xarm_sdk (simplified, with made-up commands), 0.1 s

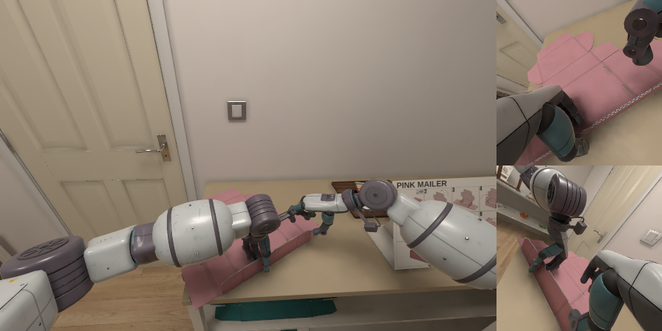R 655 -265 924, 14 22 -96, 53 81 26, 39, tips 22 17 145, 22 99 146, 8 54 93. L 605 -107 828, -35 -16 -92, -84 -38 38, 33, tips 22 -28 153, 30 -79 152, 6 -83 152. Base. Camera 209 -12 1454, 85 -11 -52, -13 -99 0
right.set_servo_cartesian([654.9, -264.9, 923.9, 164.8, 0.0, 146.7])
right.set_gripper_position(281)
right.move_thumb(21.6, 16.8, 144.9)
right.move_index(22.2, 98.7, 146.4)
right.move_middle(8.2, 54.3, 93.4)
left.set_servo_cartesian([605.0, -106.7, 827.6, 157.4, -0.1, -65.5])
left.set_gripper_position(236)
left.move_thumb(21.6, -27.6, 153.0)
left.move_index(29.7, -79.4, 152.5)
left.move_middle(6.3, -82.8, 152.2)
base.move(0.0, 0.0, 0.0)

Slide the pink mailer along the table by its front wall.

right.set_servo_cartesian([655.8, -265.0, 922.7, 164.8, -0.1, 146.7])
right.set_gripper_position(283)
right.move_thumb(21.7, 17.0, 145.0)
right.move_index(22.2, 98.9, 146.4)
right.move_middle(8.2, 54.5, 93.2)
left.set_servo_cartesian([602.6, -106.7, 827.4, 156.2, 0.0, -65.3])
left.set_gripper_position(119)
left.move_thumb(23.1, -47.3, 148.5)
left.move_index(29.7, -75.0, 151.5)
left.move_middle(6.3, -80.9, 152.8)
base.move(0.1, 0.2, 0.0)
